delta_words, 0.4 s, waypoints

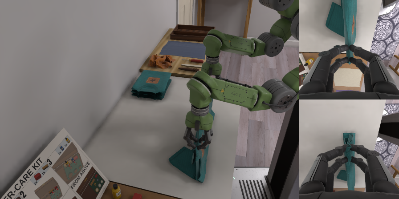R 257 741 1137, 0 100 -1, 95 0 -31, 0, tips 18 -9 145, 18 7 144, -18 8 144, -18 -9 145. L 139 720 740, 0 100 0, 95 0 -31, 0, tips 19 7 145, 18 -8 145, -18 -8 145, -18 8 145. Base. Camera 916, -3 57 82, 100 5 0

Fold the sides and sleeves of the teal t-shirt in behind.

R right 0 tipaway 0t500529481i500460469m500460469r500542468 L right 0t500471480i500542467m500542467r500459468
